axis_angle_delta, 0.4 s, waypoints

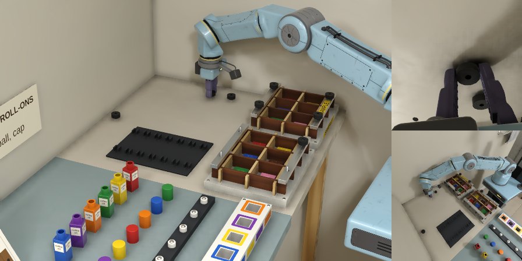R 746 -170 18, 0 0 -100, 9 -100 0, 25. Camera -123 1366 855, 45 -75 -48, -86 -52 1

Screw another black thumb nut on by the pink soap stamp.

position: -3.1 2.5 4.8; rotation: 0.00 -0.01 1.00 14.2; gripper: 0.0
